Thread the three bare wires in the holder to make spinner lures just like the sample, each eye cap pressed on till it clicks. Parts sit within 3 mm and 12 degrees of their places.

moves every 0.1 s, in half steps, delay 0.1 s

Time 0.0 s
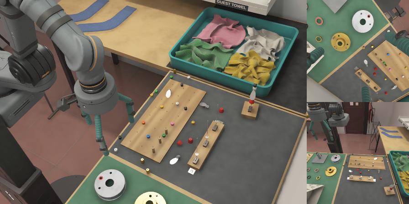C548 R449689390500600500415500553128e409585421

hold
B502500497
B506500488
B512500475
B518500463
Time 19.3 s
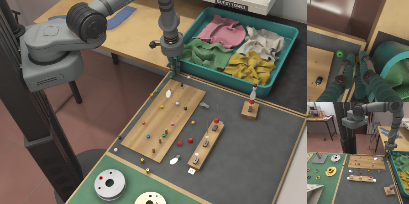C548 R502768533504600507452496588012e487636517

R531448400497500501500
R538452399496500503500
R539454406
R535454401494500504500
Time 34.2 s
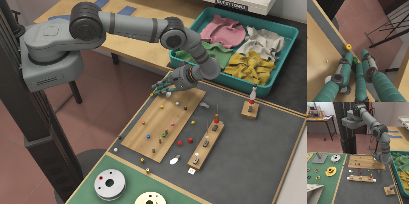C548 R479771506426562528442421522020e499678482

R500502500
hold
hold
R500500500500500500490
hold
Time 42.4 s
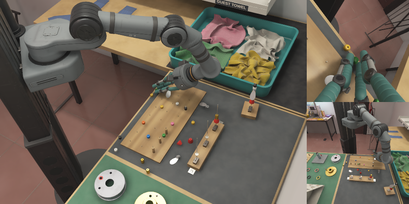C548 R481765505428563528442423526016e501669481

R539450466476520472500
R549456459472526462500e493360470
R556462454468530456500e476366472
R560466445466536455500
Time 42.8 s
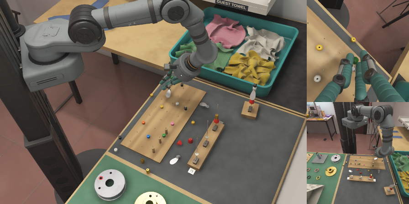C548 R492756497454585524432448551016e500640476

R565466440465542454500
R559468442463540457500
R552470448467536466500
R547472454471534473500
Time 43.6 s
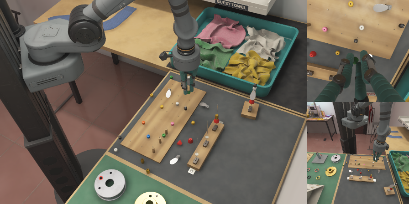C548 R513743476503600493462507592016e489614480

R542476460471530490500
R557466443461538492500
R574454425451548496500
R575452423448546501500
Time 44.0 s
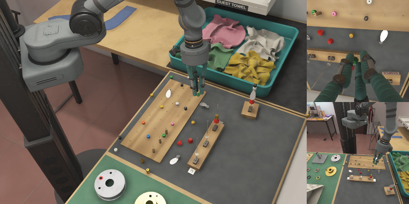C548 R525735464502595468490532594016e491616486

R568458433453538506500
R556470445462528506500
R538490459473518505500
R520504472486508502500
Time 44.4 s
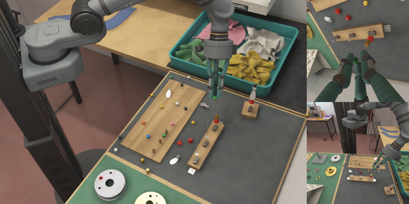C548 R537729453488583446509555583016e498632489

R509504487493502501500
hold
hold
hold
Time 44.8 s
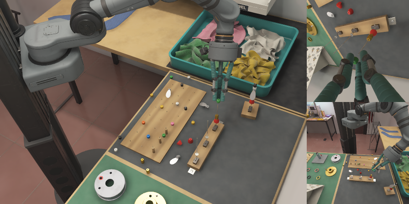C548 R538729452488582443509558581016e499635489

R500502500
hold
hold
hold
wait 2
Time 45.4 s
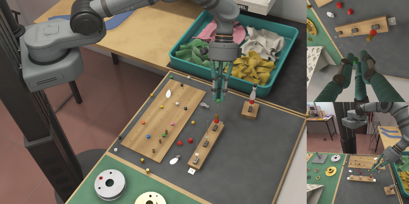C548 R538730451487581443509558581016e499635489

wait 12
R500504500
R498508499
R498512499
R498514499
R498512499
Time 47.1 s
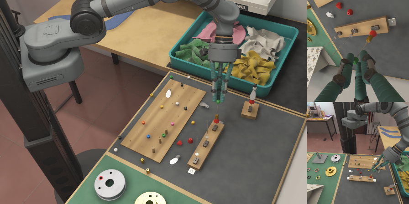C548 R537732451487581443509558581016e499636489

R498510499
R497512501
R497510501
R500498500500500500500
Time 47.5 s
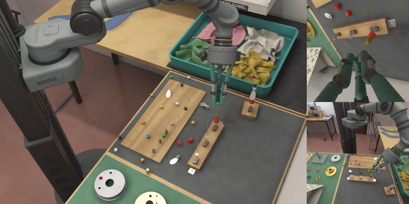C548 R537734451488581443509558581016e500637489

hold
hold
hold
R499500502
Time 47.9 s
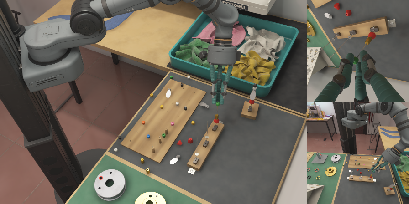C548 R537734451488581443509558581016e500637489

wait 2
R497520501
R497540501
R497554501
R497558501
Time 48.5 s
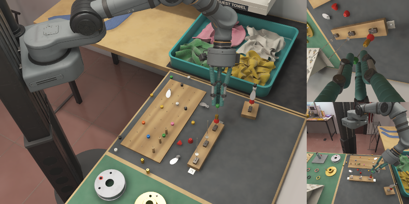C548 R537739451488581443509558581016e501642489

R497546501
R496530500
R496518500
hold
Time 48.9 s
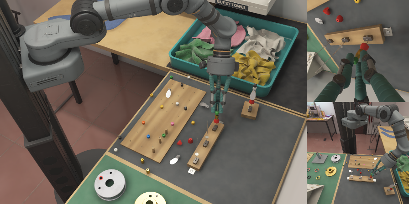C548 R537748451489581443509558581016e502648490

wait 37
R500500500500500500500
hold
hold
hold
R499500502500500500514
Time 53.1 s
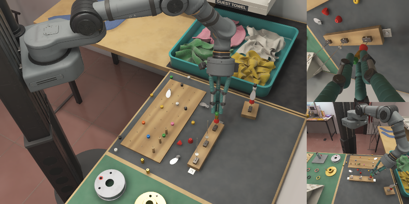C548 R537748451489581443509558581016e502648490

R499500502500500500510
hold
hold
hold
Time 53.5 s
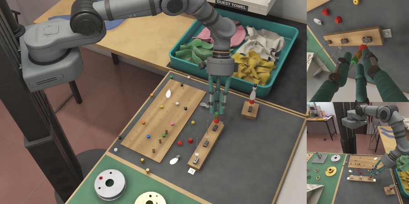C548 R537748452489581443509558581026e502648490

R499480497502502501500
R497454496
R495422497
R490402502
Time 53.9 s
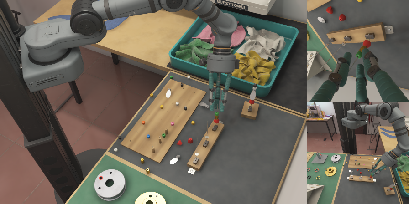C548 R537739451488582444509557581026e500639489

R467430508511498501500
R435486515527496500500
R421540517540496495500
R422574518550494493500
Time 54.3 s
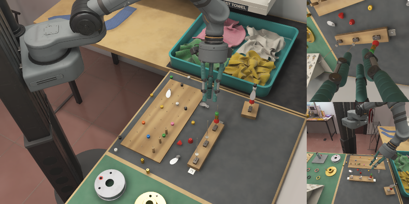C548 R525733454492590458507542590026e494621484

R438592518553494492500
R456598516553494492500
R473598509544494492500
R488596501530496493500
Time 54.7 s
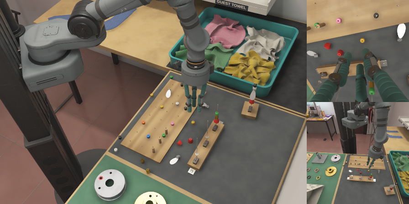C548 R515753457498600492504509600026e495625467

R496584500518498495500
R499564502
R501538503
R501516503503500499500
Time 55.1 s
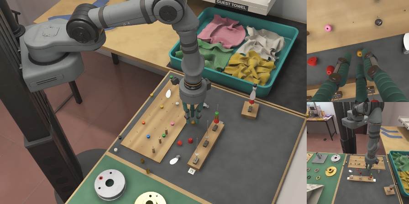C548 R515767457499600499503501600026e499637461

hold
hold
hold
R503512504
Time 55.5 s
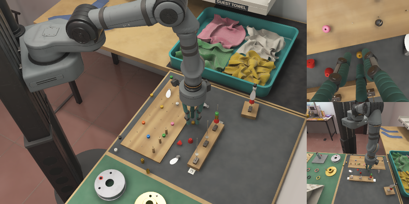C548 R515768457500600500503500600026e499637460

R505524504
R505524503
R503516499
hold
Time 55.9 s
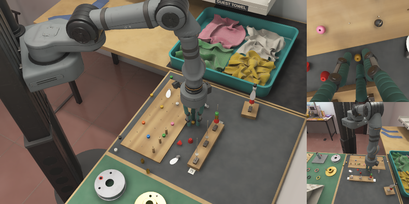C548 R516772458499600500503500600026e500641461

hold
R500500500
hold
R500500500500500500481
R500500500
hold
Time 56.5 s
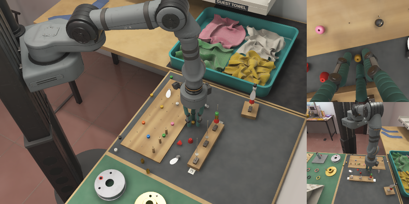C548 R515772458500600500503500600024e500641460

hold
hold
hold
hold
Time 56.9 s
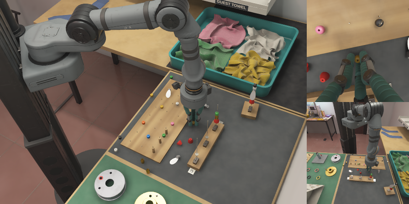C548 R515772458500600500503500600013e500642461

hold
R500496500
R501470503
R502440505
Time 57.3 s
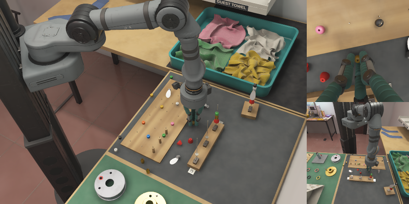C548 R515771458500600500503500600012e499639461

R502410505
R503392504
R506388501
R513392495
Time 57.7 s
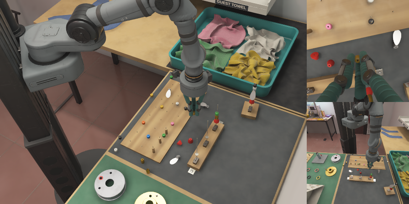C548 R516751459501600500503500600012e492620463

R536400482
R561416467
R577442460
R583468458
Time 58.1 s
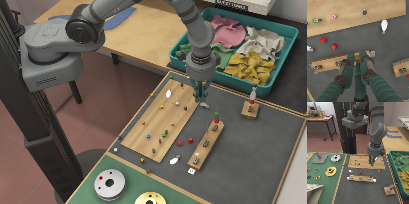C548 R525731454500600500503500600012e488613461

R562492468
R538508481
R518510491
hold
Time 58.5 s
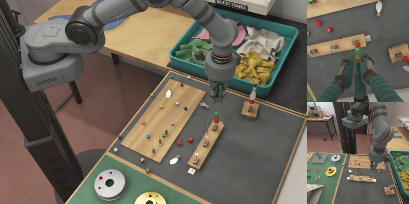C548 R537730449499600500503500600012e492620458

hold
hold
R498502499
R497506496
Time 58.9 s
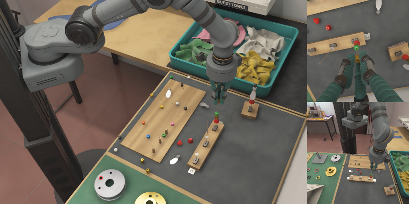C548 R537730448500600500503500600012e491620458

R496510494
R498512495
R499512497
R500512500
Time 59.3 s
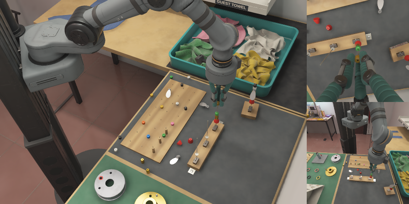C548 R537732448500600500503500600012e492621457

R499510502
hold
R500500500
hold
hold
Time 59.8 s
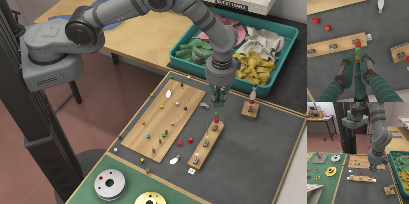C548 R537733448500600500503500600012e492622457

R499514497
R499530497
R499542497
R498544499
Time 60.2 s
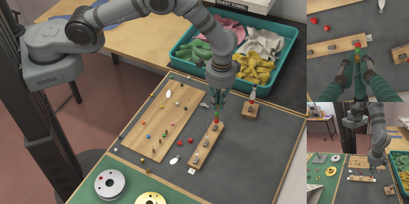C548 R537739448500600501503499600012e494625457

R500536500
R500524500
R500512500
hold
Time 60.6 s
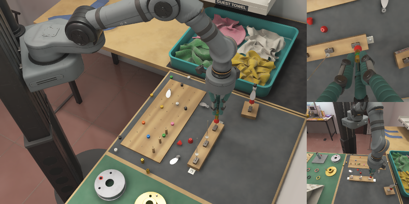C548 R537744448500600500503500600012e496629456

hold
R502502501
hold
R500502500
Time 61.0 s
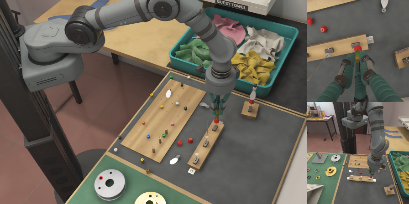C548 R537744448500600500503500600012e496629457

hold
hold
hold
R500500500
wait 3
R500500500500500500517
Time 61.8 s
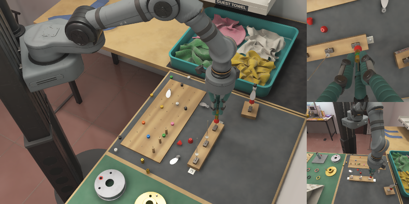C548 R537744448500600500503500600012e495629456

hold
hold
hold
hold
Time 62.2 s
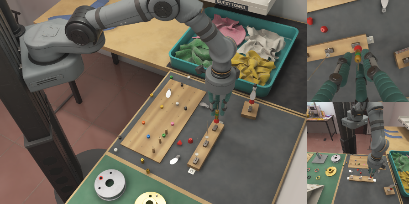C548 R537744448500600500503500600029e495629456

hold
R500492500
R500468500
R499456511
R493472537500504500500
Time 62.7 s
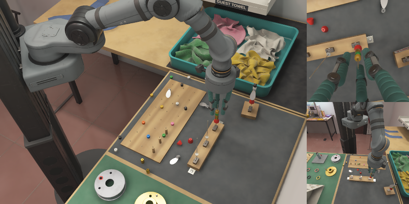C548 R537739448500600500503500600029e494625457

R490504562500510500500
R491546573500514500500
R488578574499518502500
R485590575499520502500
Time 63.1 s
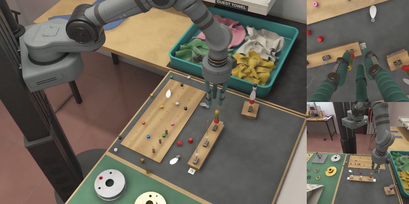C548 R534744461500600500511500599029e497627467

R486588573500518500500
R490580566501514498500
R494566553501512498500
R496548531
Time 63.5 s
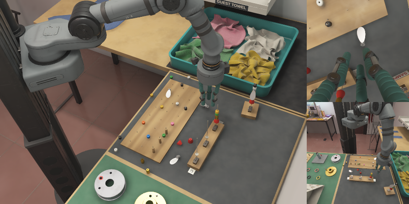C548 R532762476499600500524500597029e501640478

R497530516501502498500
R499512506
hold
hold
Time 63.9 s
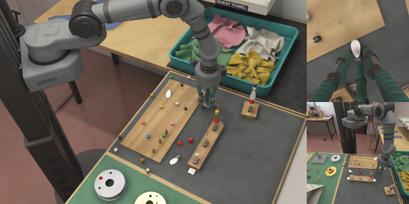C548 R531768479500600500526500597029e502643479

R503504495
R505508489500498500500
R504512493
R503514499
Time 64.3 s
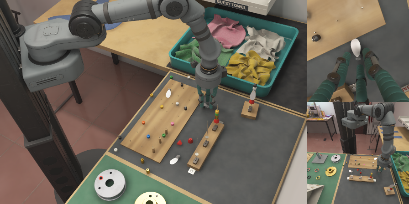C548 R532769478500600500525500597029e502645478

R500514500
R501512498
hold
hold
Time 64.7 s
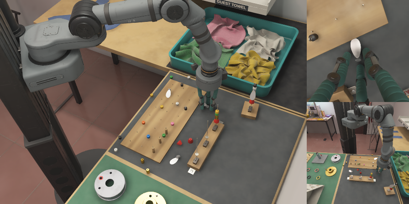C548 R532772478500600500525500597029e502647478

hold
hold
R500482500
R498466499
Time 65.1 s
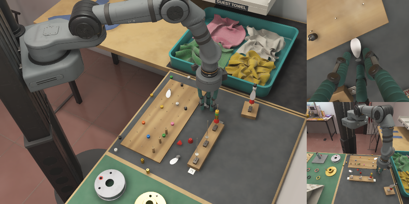C548 R532770477500600500525500597029e502645478

R498472499
hold
hold
hold
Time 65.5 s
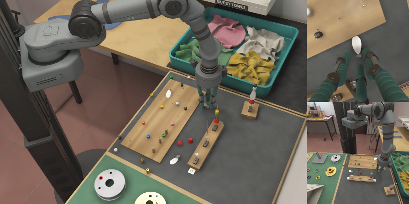C548 R532767477500600500525500597029e501642478

R501500503
R500500504
R500500504
hold
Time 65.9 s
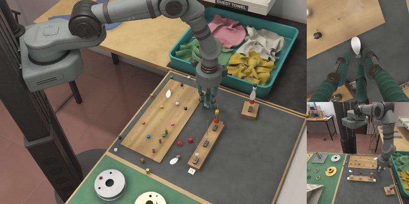C548 R532767478500600500525500597029e501642478

hold
hold
R500514500
R500526500
R500524500
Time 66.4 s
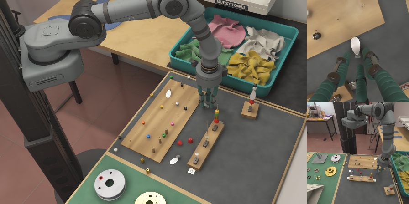C548 R532769478499600500525500597029e502645478

R501516498
R501508498
hold
hold
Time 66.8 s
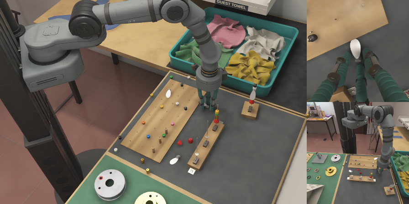C548 R532772478500600500525500597029e502647478

R500500500500500500471
hold
hold
hold
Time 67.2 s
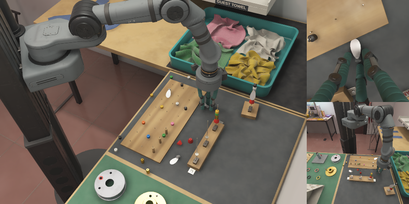C548 R532772478500600500525500597019e502647478

hold
hold
hold
hold
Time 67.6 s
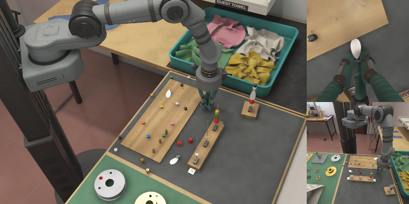C548 R532772478500600500525500597014e502647478

hold
hold
R502470501
R503436499500498500500
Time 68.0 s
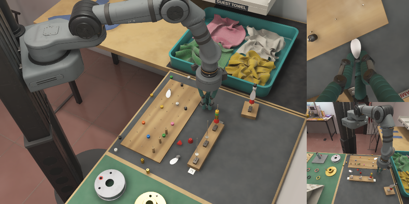C548 R532770478500600500525500597013e502645478

R502406492502486496500
R499396484505470494500
R504408473511448487500
R508430466513428482500e464438423
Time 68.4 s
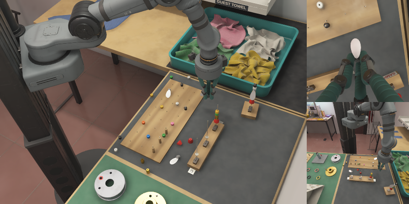C548 R533749475506600504503496600013e496626473

R508448461511422477500e460458409
R505460458510426474500e457474410
R505464458508428470500
R506462461505426467500
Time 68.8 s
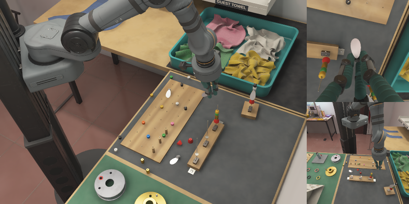C548 R534740467519597517448495585013e488619455

R505462458502422463500
R506458452499420457500
R506456447496422454500
R509456440494424453500
